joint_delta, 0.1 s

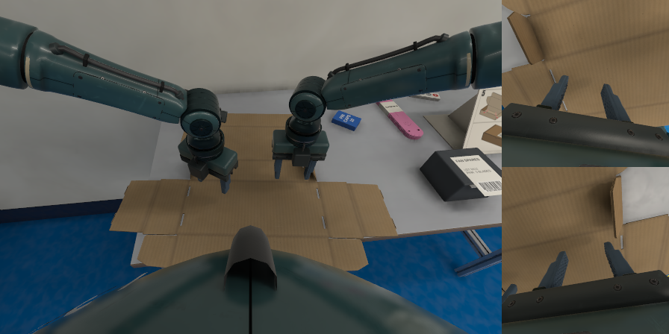R joints 105 24 -125 98 102 -60 68, 453 -101 59, 0 1 -100, -2 -100 -1, 61. L joints 107 22 -125 107 93 -60 52, 425 88 64, 8 4 -100, -47 -88 -7, 56. Torso joints 374. Base. Head 0 50. Camera 106 0 497, 64 0 -77, 0 -100 0

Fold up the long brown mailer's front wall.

R502489496538480513552535 L527477483616419513473500 B500500500
